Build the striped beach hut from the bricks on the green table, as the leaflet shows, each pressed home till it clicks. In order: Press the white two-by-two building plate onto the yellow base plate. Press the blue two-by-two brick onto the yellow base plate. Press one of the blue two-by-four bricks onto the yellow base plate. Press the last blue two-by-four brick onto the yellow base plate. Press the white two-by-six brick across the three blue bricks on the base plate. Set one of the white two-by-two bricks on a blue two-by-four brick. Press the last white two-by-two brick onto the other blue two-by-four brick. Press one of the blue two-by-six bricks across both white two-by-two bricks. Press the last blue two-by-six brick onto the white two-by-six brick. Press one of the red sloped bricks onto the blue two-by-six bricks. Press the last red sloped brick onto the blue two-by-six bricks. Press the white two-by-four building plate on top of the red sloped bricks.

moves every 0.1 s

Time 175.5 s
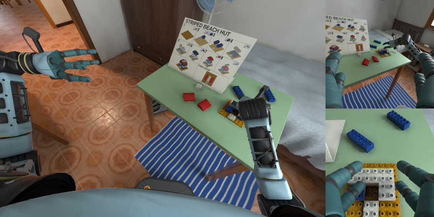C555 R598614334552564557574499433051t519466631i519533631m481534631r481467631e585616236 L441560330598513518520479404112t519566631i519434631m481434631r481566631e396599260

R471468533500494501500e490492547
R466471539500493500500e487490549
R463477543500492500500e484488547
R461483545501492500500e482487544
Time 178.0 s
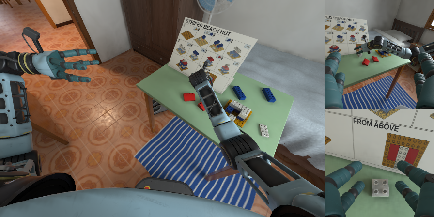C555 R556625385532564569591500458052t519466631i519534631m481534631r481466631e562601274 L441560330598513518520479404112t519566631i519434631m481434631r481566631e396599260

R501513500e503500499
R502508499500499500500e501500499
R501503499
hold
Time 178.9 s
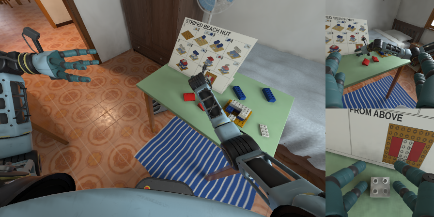C555 R556629385532564570591500459036t519474632i519527631m481527631r481474631e562602274 L441560330598513518520479404112t519566631i519434631m481434631r481566631e396599260

Rt500506498i500491498m500491498r500509498
Rt500502500i500497500m500496500r500503500
Rt500506498i500491497m500490497r500510497
R501497499t500511496i500484494m500481493r500519493
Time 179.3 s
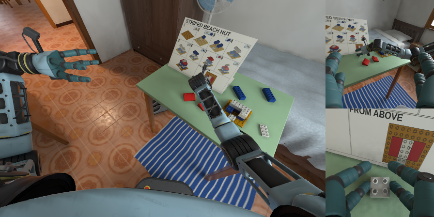C555 R556629385532564570591500459022t519481631i519519630m481522631r481478631e562602274 L441560330598513518520479404112t519566631i519434631m481434631r481566631e396599260

R501494498t500499501i500501501m500498500r500502500
R503489495500501500500t500495502m500498500r500502500
R507485489500502500500
R515482479500504500500i500505501
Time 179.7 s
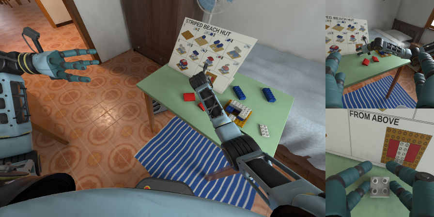C555 R556627384532564569591500458019t519481631i519517631m481523631r481478632e563602273 L441560330598513518520479404112t519566631i519434631m481434631r481566631e396599260

R523481467501507500500m500496500r500504499
R529482457500509500500m500495500
R534485451500511500500r500505499
R536486448500511500500m500495499e521517469
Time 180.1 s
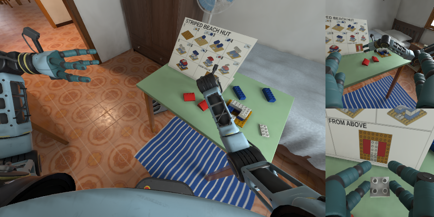C555 R564621373537564567588500452024t519480631i519520631m481522632r481478632e568609265 L441560330598513518520479404112t519566631i519434631m481434631r481566631e396599260

R537488446500512500500m500494498r500506499e522515468
R538487445499512500500
R538488445499512500500m500494498r500507498
R535491449499511500500m500494498
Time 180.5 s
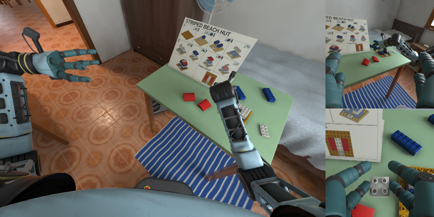C555 R578616353546564562580501440024t519480631i519520631m481522632r481478632e576614254 L441560330598513518520479404112t519566631i519434631m481434631r481566631e396599260

R530496456499510499500
R523504466499508499500m500493498r500508498e511505476
R516511477
R510515487500504500500m500492498
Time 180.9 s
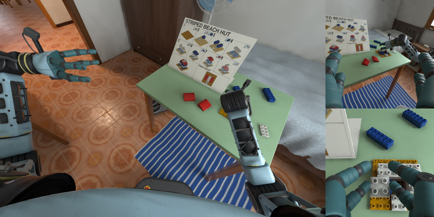C555 R587616340551564557574500433024t519480631i519520631m481522632r481478631e580616244 L441560330598513518520479404112t519566631i519434631m481434631r481566631e396599260

R505514494r500508498
R502509498m500491497r500509498
R500504499
hold
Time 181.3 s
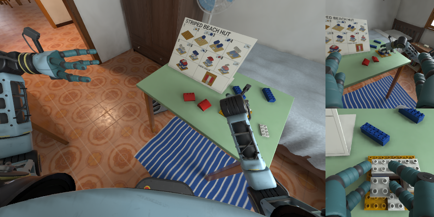C555 R588620339553564556573500431024t519480631i519520631m481522631r481478632e580617242 L441560330598513518520479404112t519566631i519434631m481434631r481566631e396599260

Rm500491497r500510497
hold
Rm500490497
R501500500r500511497
R503501502500499500500
R505502504
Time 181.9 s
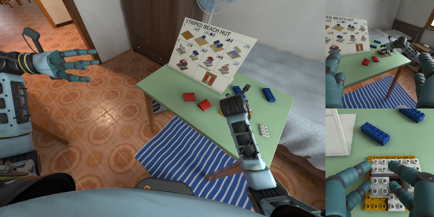C555 R588620339552564556573500431024t519480631i519520631m481522631r481478632e580617242 L441560330598513518520479404112t519566631i519434631m481434631r481566631e396599260

R506502504m500489497r500511496
R505502504500499500500r500512496
hold
R501502500m500488497
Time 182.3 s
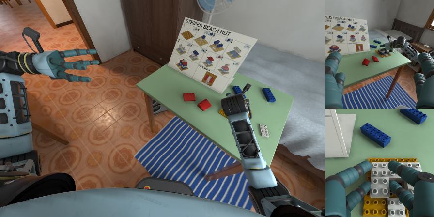C555 R590621341552564556574500432024t519480631i519520631m481522631r481479631e580616242 L441560330598513518520479404112t519566631i519434631m481434631r481566631e396599260

R501502499r500512496
R500503499
R501503499m500487496
Rr500513496
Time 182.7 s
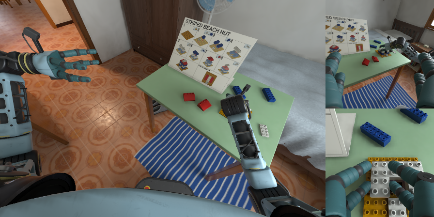C555 R590622341552564556573500432024t519480631i519520631m481522631r481479631e580617242 L441560330598513518520479404112t519566631i519434631m481434631r481566631e396599260

hold
R500501499m500486496
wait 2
Rr500514496
R501502499m500485496
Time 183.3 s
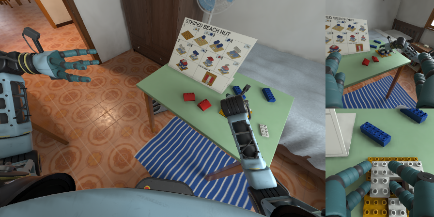C555 R590622341552564556573500432024t519480631i519520631m481522631r481479631e580617242 L441560330598513518520479404112t519566631i519434631m481434631r481566631e396599260

R501505500
R501508500m500485495
R501510500m500485495
R502510500r500515495
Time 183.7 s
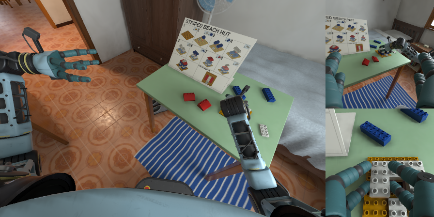C555 R590623341552564557573500432024t519480631i519520631m481521631r481479631e580617242 L441560331598513518520479404112t519566631i519434631m481434631r481566631e396599260

Rm500484495
R501503500
R500499499
R500497499r500516495
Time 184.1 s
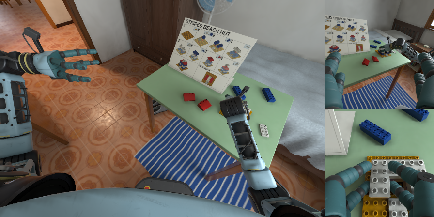C555 R590624341552564556573500432024t519480631i519520631m481521631r481479631e580617241 L441560331598513518520479404112t519566631i519434631m481434631r481566631e396599261

R500496499
R500496499m500483495
hold
Rm500483494
